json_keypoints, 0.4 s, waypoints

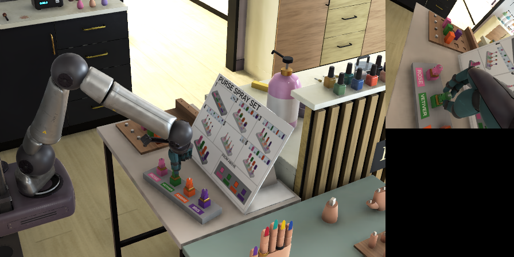R 473 -139 85, 0 0 -100, 44 90 0, 9, tips 13 36 124, 24 61 126, 6 59 124, -9 41 57, -21 40 53. Base. Camera -84 -1344 1033, 39 76 -51, 89 -45 1
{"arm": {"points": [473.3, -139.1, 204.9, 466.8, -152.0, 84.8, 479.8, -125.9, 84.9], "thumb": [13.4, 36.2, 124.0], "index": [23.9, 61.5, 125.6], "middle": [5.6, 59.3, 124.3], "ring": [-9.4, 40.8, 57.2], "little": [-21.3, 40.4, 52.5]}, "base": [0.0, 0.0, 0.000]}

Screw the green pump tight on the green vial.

{"arm": {"points": [471.7, -139.6, 204.2, 461.8, -141.6, 84.2, 481.4, -137.6, 84.2], "thumb": [17.9, 55.6, 117.0], "index": [22.0, 48.3, 121.0], "middle": [5.5, 53.9, 122.1], "ring": [-10.4, 42.7, 55.8], "little": [-21.3, 41.5, 51.4]}, "base": [-0.1, 0.1, 0.000]}
